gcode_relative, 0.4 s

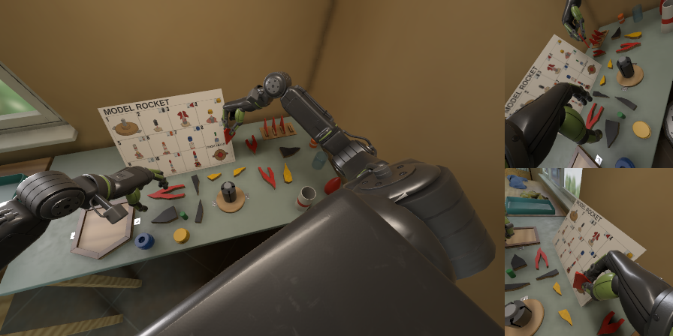R 511 -235 208, -10 40 -91, 91 40 8, 0, tips 15 40 124, 24 51 126, 7 52 125, -10 43 56, -22 42 51. L 426 65 192, 0 0 -100, -53 85 0, 62, tips 15 -8 125, 24 -85 126, 7 -85 126, -10 -40 66, -22 -39 60. Base. Camera 82 -41 675, 46 -31 -83, -56 -83 0

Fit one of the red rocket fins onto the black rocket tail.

T1 G91 G1 X-64.6 Y60.3 Z-18.9 A0.2 B0.0 C29.8 S0.1
T2 G91 G1 X-0.1 Y0.3 Z0.0 A0.0 B0.0 C0.0 S62.2
